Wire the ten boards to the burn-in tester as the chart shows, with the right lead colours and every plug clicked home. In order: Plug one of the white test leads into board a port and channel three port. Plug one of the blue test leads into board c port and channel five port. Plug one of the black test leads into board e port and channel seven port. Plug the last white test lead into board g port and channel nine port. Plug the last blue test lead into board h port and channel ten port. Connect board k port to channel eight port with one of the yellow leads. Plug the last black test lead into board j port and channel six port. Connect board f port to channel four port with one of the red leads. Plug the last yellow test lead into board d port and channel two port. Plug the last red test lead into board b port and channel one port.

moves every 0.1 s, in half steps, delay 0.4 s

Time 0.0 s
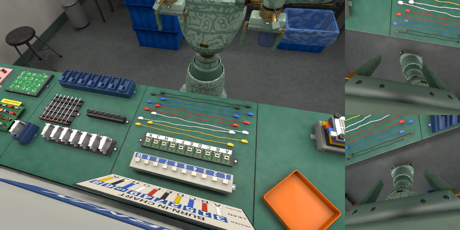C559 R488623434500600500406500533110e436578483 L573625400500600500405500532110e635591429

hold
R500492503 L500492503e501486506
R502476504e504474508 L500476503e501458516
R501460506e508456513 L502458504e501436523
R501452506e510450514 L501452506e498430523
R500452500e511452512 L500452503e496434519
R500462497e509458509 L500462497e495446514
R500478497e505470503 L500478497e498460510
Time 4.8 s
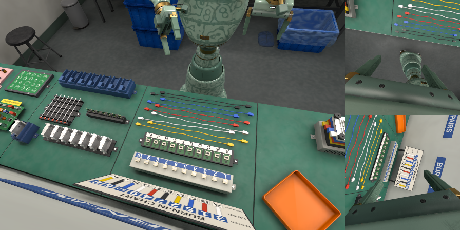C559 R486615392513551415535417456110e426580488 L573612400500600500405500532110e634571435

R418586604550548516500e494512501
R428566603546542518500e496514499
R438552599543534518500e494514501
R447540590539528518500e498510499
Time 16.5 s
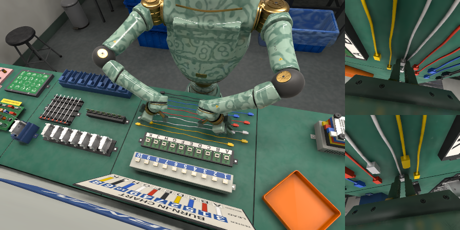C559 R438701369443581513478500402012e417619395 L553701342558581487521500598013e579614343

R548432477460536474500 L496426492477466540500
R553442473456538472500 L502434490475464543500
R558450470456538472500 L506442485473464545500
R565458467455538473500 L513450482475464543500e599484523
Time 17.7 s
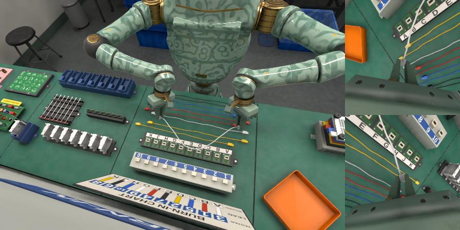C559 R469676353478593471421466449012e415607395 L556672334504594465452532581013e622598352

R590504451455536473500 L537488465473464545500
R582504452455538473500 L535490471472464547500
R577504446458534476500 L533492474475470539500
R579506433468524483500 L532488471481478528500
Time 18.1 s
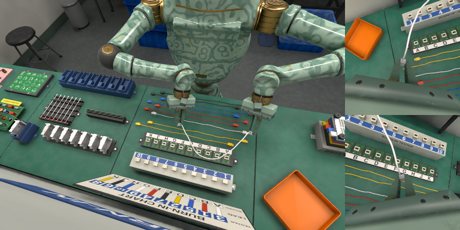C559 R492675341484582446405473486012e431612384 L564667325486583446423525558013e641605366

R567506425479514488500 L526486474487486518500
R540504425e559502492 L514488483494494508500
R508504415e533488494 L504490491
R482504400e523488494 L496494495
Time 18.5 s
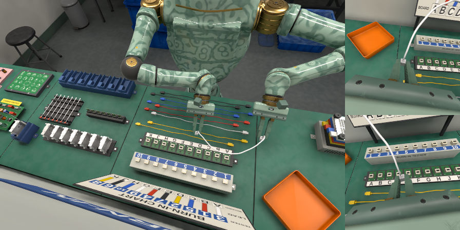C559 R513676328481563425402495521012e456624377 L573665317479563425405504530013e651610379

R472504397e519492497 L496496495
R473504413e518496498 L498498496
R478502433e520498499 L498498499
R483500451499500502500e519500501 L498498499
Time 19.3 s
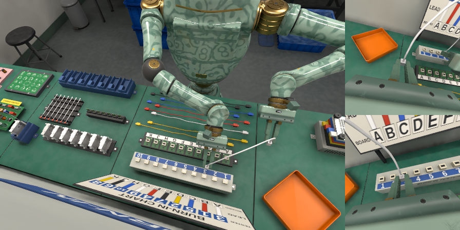C559 R515678293480559422403501526012e471623376 L575663313479559422403500526013e652610380

hold
hold
hold
hold
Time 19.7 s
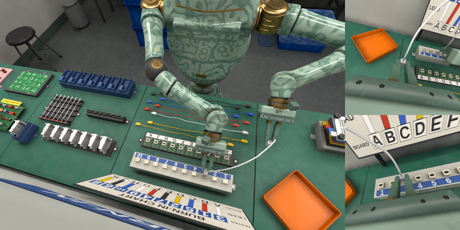C559 R514678290479559422403500526012e471623376 L575663313479559422403500526013e652610380

hold
hold
hold
hold
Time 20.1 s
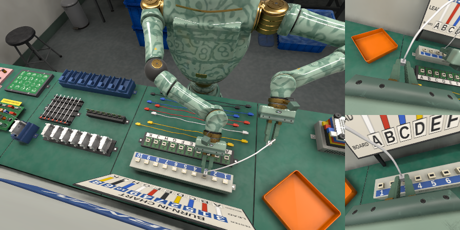C559 R514678290479559422403500526012e471623376 L575663313479559422403500526013e652610380

R497506498
R493512495
R495512497
R498510499500498500500
R500510500
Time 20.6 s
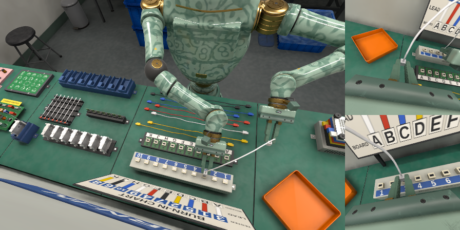C559 R514678290479559422403500526012e472623376 L575663313479559422403500526013e652610380

R499510502
R502516501
R502522501503500500500
R499530502507500497500
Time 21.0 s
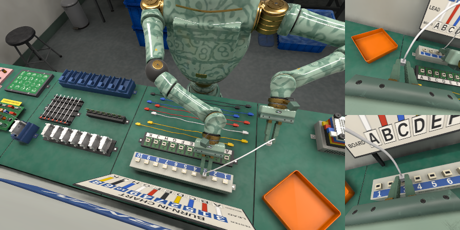C559 R513681289480559422403500525012e472625376 L575663313479559422403500526013e652610380

R499534502
R499532502508500496500
hold
hold
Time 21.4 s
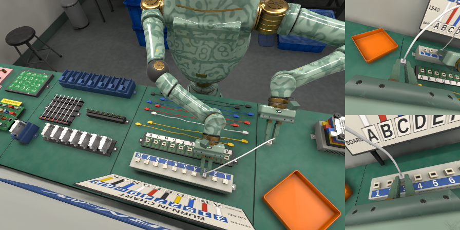C559 R513683289480558421403500525012e473626377 L575662313479559422403500526013e652610380

hold
R499516502506500499500
R499500502500500500500
R499496502e495490497 L500500497
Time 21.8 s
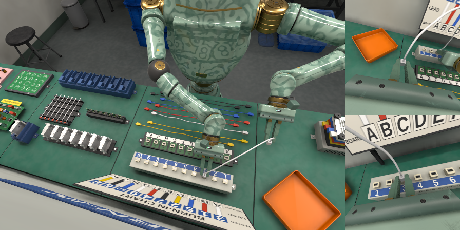C559 R513683289480558421403500525012e473627377 L575662313479559422403500526013e652610380

R499496502500500500510
R500496500500500500508
hold
hold
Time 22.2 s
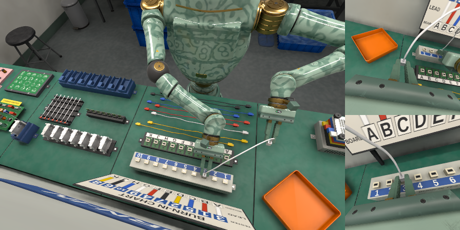C559 R513683289480557421403500525012e472627377 L575663313479559422403500526013e652610380

R501498506
R504490525
R512480550
R521476578e465490498
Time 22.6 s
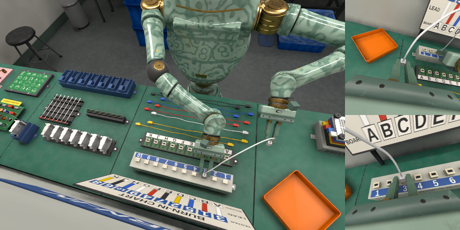C559 R513683289480558421403500525020e473626377 L575662313479559422403500526013e652610380

R527476604e468494500
R529482615e476504503 L499500502
R524486619e485514504 L493502503
R505488618e477518506 L477512508
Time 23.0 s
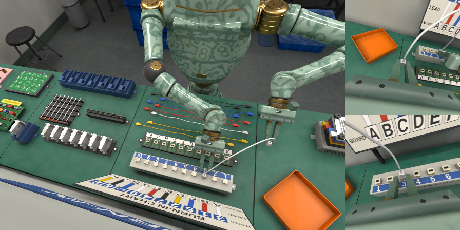C559 R515680297480558421403500525020e467624376 L575663313479559422403500526013e652610380

R480484613e463518508 L455524512
R444482588e439508511 L426538519e441520427
R413480559e415494516 L405550524e418534411
R400482535e407484521 L398562514e403548415
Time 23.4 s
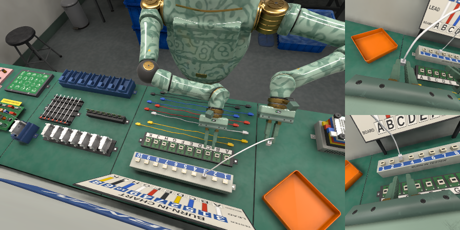C559 R520677318480558421403500524020e463625377 L575663313479559422403500526013e651610379

R407484521e414480525 L406568502e402554431
R433488512e439484521 L430564488e422544455
R460492509 L454554478e445532474
R482496505 L477540474e468518487
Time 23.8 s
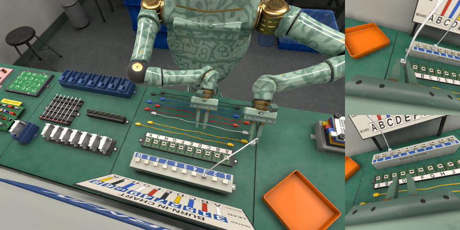C559 R510673337481557420403500524020e449626379 L560671316479559422403500526013e640615365

R494498501 L489528478e480510493
L495516487
hold
R499498502
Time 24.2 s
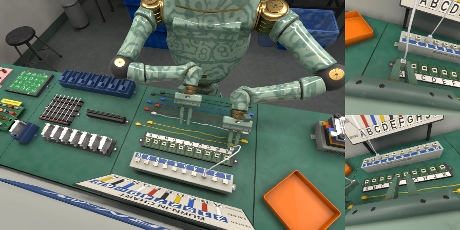C559 R495670340481558421403500524020e435623384 L544686313479559422403500526013e621626354

hold
L502498501
R500500500
hold
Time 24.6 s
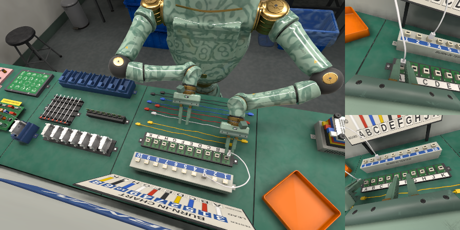C559 R494670340480558421403500524020e435623384 L543689311479559422403500526013e620626353

hold
hold
hold
hold
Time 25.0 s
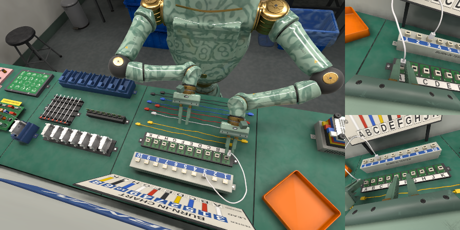C559 R494670340480558421403500524020e435623384 L543689311479559422403500526013e620626353

hold
hold
hold
hold
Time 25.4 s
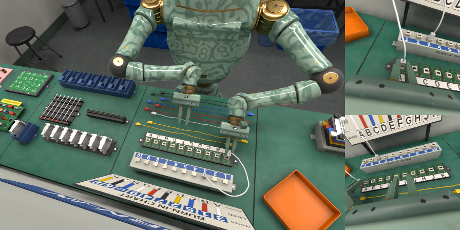C559 R494670340480558421403500524020e435623384 L543689311479559422403500526013e620626353

hold
hold
hold
L496506499499498502500
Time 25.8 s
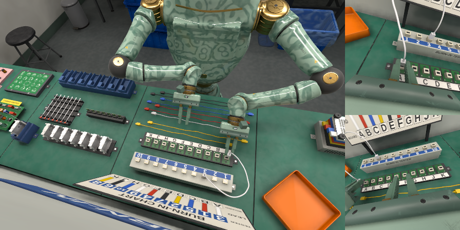C559 R494670340480558421403500524020e435623384 L543689311479559422403500526013e620626353

L491512499
L494512498
L498508499
L500510503
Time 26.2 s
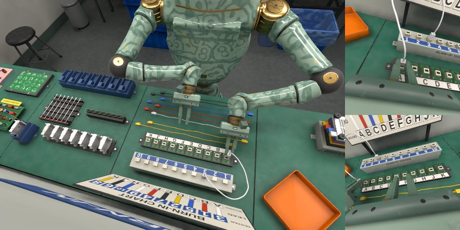C559 R494670340480558421403500524020e435623384 L543689311479559422403500526013e620626353

L500512503
L502518501503500500500
L503528502506500499500
L504538505510500497500
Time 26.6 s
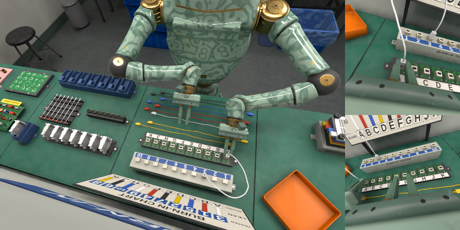C559 R494670340480558421403500524020e435623384 L542691310480558421403500525013e618628353

L507542507512500496500e492502497
L507544507515500496500
hold
hold
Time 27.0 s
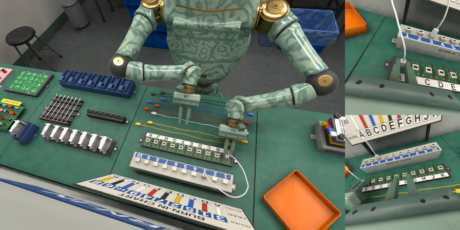C559 R494670341480558421403500524020e435623384 L542694310479558421403500525013e618630354

hold
L504522505508498499500
L502502501502498501500
L500498500502500501500
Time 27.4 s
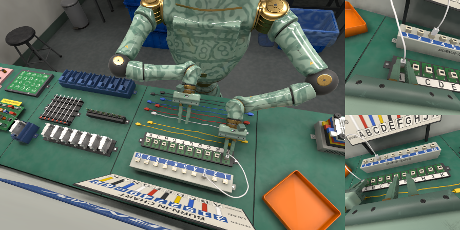C559 R494670341480557421403500524020e435623384 L542694310479558421403500525013e617629353

L500498500500500500510
L500498500500500500508
hold
hold
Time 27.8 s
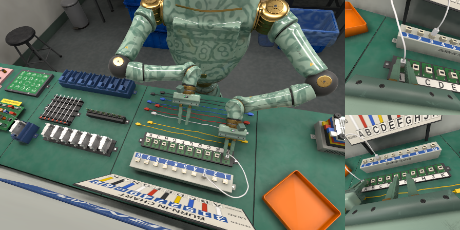C559 R494670340480558421403500524020e435623384 L542694310480558421403499524013e618630354

hold
L500498503
R498500503 L501496506
R486500517505496503500 L505486521
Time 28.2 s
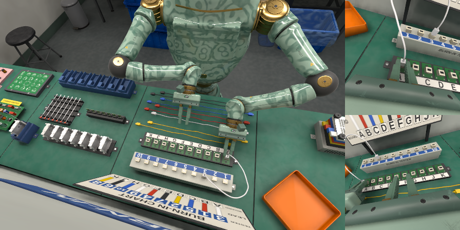C559 R494670340480558421403500524020e435623384 L542694310479558421403499525019e618630354

R473500535513490509500 L511476540e517492504
R461502549526478516500 L515468555502504494500
R455504554538470522500 L519468557506510487500
R453504557543466525500 L519472557514520476500
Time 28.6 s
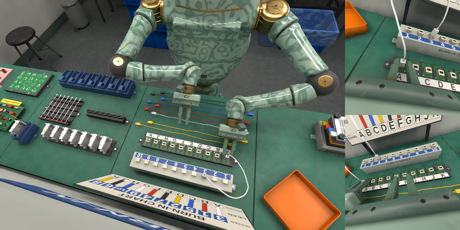C559 R494670340480558421403500524020e434623384 L542693311479558421403499525021e618630354

R455504557543466525500 L520476555520528465500
R454506556542466524500 L520478555524534456500e506442492
R454508556540468523505 L518482554526536452505
R454510556540468523500 L519484553528536453500
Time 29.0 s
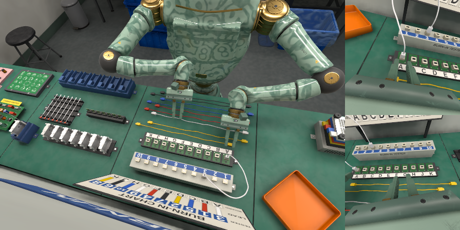C559 R485670351484572432402483505020e421615390 L546686322479562425405504530021e624625355

R455512557539468525500 L523486555527536455500
R454514556539468525500 L523488558527538455500
R455516554542468524500 L522490559526538452500
R456518552542470524500 L522492557526536452500
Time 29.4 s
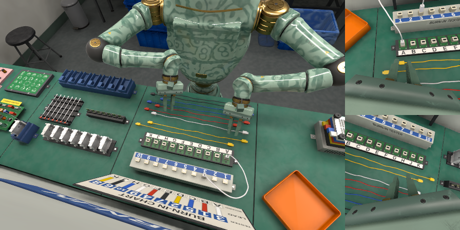C559 R475672363485587452408469474025e412608398 L549682334485580442420525555026e625613354

R456520552539470525500 L521496554528536453500
R460520550539468525500 L521502551528536453500
R462522547540468523500 L520506548526536452500
R465526544540470523500 L516512543526538452500
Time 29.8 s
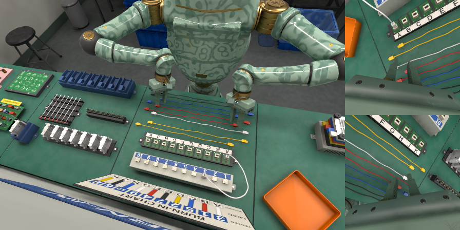C559 R465675375477594475425467443025e409605402 L554679346500592461449534579026e619604350

R467528540539470525500 L514516539528536453500
R470530535537470524500 L511522532528536453500
R475532532536472522500 L511528527525536457500
R478538528531476519500 L508538520522530462500
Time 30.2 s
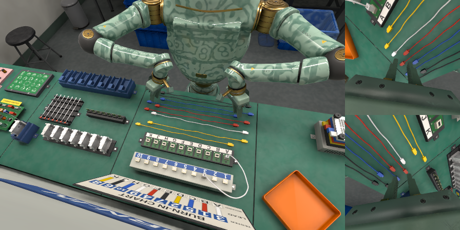C559 R457680385464593496447476419025e410605401 L559680357524594476484528595026e605600345

R484542523524480514500 L506546516516524470500
R490536515 L504544512509514484500
R494528508503498502500 L503536507503504495500
R499516504 L500520503
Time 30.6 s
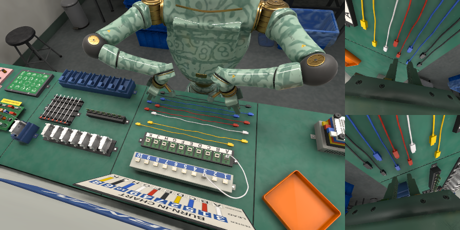C559 R451686392450586510467491406025e414607396 L561684363546587484514511598026e591601343

R502506501500500500500
hold
hold
R498510499500500500494 L503510500500498500494
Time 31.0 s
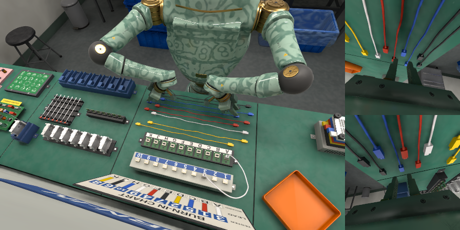C559 R448694395443581514475500403025e417613394 L562694365557581485526500597026e582609342

R498520499 L504520498
R498524499 L504524498
R498524499e498526506 L501524498
R500520500 L499520502
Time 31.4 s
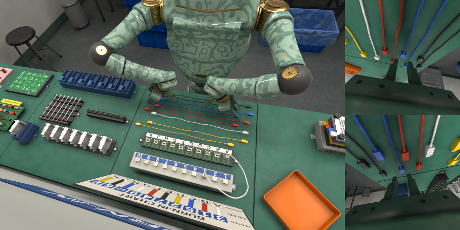C559 R448694395443581514475500403025e417614394 L562694365557581485526500597026e582610343

R500512500 L499512502
hold
hold
hold
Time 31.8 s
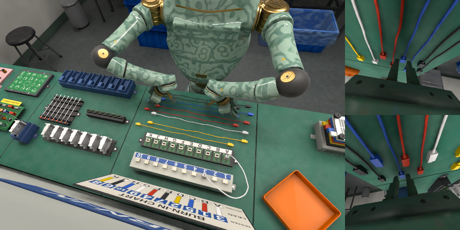C559 R448699395443581515476500403019e417619394 L562700365557581486525500597020e582614343

R502500501500500500480 L500498500500498500480
hold
L500500500500500500500
hold
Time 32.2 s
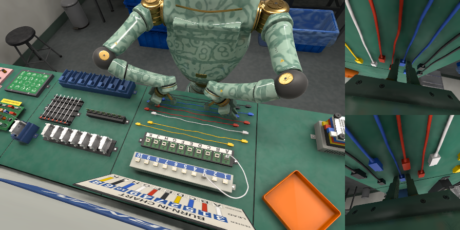C559 R448701395443581514476500403019e417620395 L562701365557581485525500597020e582615343

R500496500498502499500 L499496502
R507478497497504498500 L494478501498498503500
R516458491492506494500 L487458501494492508500e512468496
R527442482478518487500 L481442492487480522500
R533432474463530479500 L477436481479470537500
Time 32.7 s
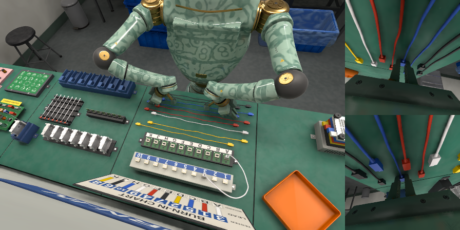C559 R448701395443581515476500403012e417620395 L562701365557581486524500597013e582615343

R536436466457536475500 L475440473475466543500
R537448460455538473500 L476448464473464545500
R539456454455538473500 L478454455473464545500
R543462449457536475500e486494512 L481458450475464543500
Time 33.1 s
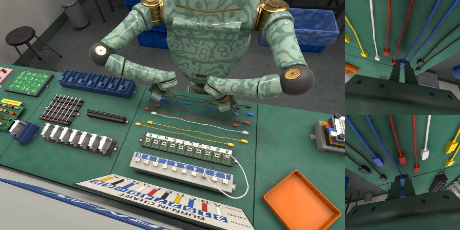C559 R452691392451586509465490407012e414610396 L559691364548586485513510599013e589605343

R547468443457536475500 L486464446475464543500
R552476439455536473500 L491466443473464545500
R557482432455534473500 L497470442473464545500
R562486426455536473500 L501476442473466545500
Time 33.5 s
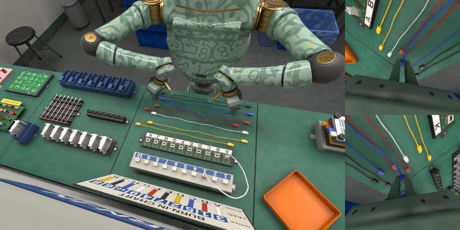C559 R460680383468594490437471428012e410605400 L554680355523594476480528594013e605599345

R565492421455536473500 L504482442473466545500
R566498417455536473500 L506486439472464547500
R562502419455536473500 L506490443473464545500
R558502424453536472500 L507494449473464545500
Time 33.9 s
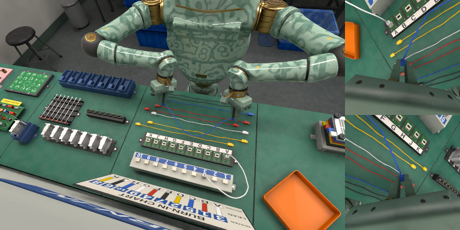C559 R470676371479593468418466454012e413606398 L552674344502593463450533580013e617600350

R550504428453536472500 L505496455472464547500
R546504430454534475500 L504496459473466545500
R546504420460530480500 L503494461476470537500
R545506407471522485500 L502490462483478527500
